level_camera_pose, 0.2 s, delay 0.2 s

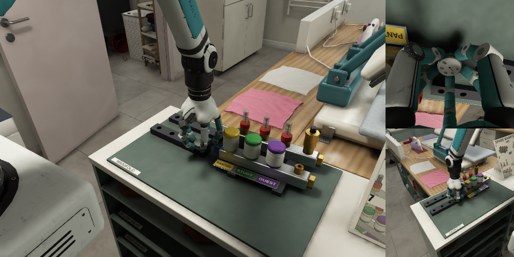R 7 493 654, 0 100 0, -20 0 98, 37, tips 0 -27 147, 25 -8 146, 15 21 147, -15 21 147, -25 -8 146. Base. Camera 538, -2 56 83, 100 3 0
R502623414500600500480500598037t500500500i500500500m500500500r500500500l500500500 B500500500

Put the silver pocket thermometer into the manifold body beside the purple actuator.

R502623414500600500480500598043t500496500i503499499m503503499r497503499l496499499
